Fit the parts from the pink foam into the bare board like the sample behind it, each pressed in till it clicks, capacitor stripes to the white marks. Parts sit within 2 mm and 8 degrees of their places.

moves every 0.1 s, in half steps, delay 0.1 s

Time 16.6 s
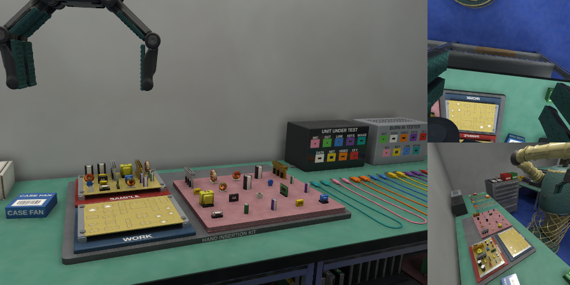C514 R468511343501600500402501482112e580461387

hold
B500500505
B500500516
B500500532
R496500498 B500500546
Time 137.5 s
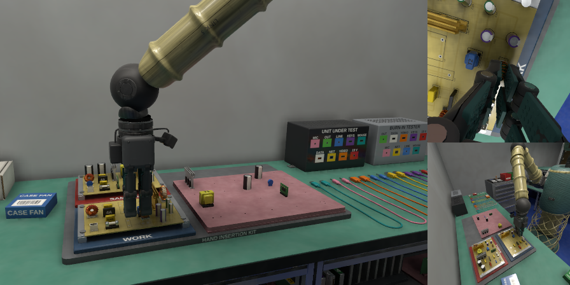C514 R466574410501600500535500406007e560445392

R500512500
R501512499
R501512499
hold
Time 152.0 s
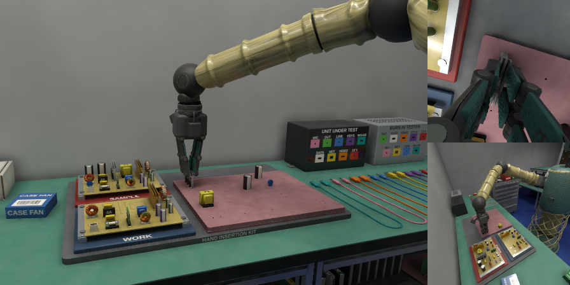C514 R486573474501600500594499535011e588478421

hold
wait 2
R500478500
R499450499
R491422487
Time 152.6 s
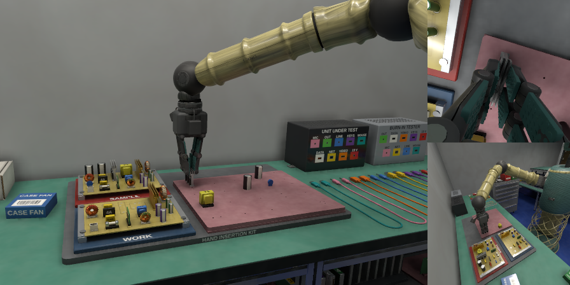C514 R486569474501600500594499535011e588476421

R479414470
R461438447
R445474426
R433494413e455472476
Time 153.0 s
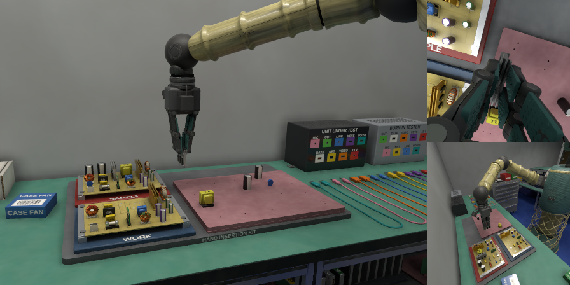C514 R479556464501600500594499535011e585468417

R427498407
R428498404
R430500404
R433506410
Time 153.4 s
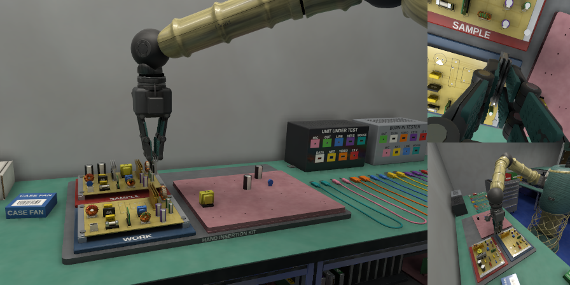C514 R463556443501600500594499535011e574463411

R439516420
R455540441
R472558463
R488554484
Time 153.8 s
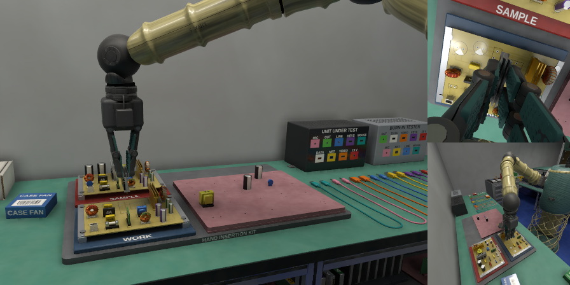C514 R453564429501600500594499535011e564465408

R497536497
R501516499
hold
hold
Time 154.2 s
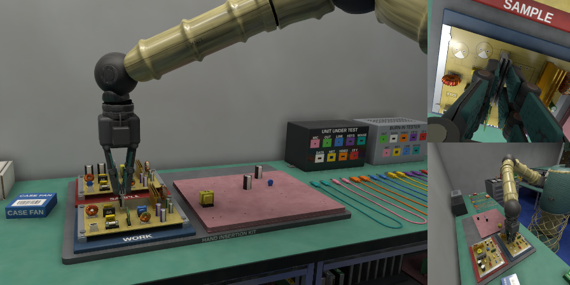C514 R453569429501600500594499535011e563467409

hold
hold
hold
R500498500
R501498501
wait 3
R499502499
R500506497
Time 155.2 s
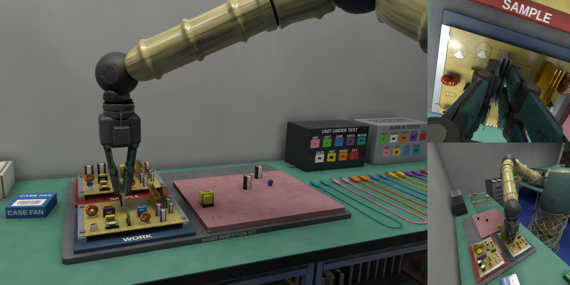C514 R453569429501600500594499535011e563467409

R501510499
R500512500
R500514500
R500518500
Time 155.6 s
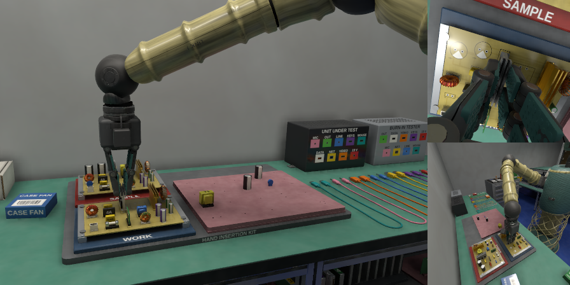C514 R453570429501600500594499535011e563468409

hold
hold
R499506501
R499498501
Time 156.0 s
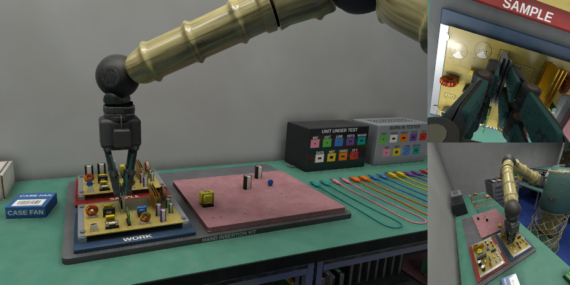C514 R453570429501600501594499535011e563468409

R499496501
R500496500
R501502499
R500510500
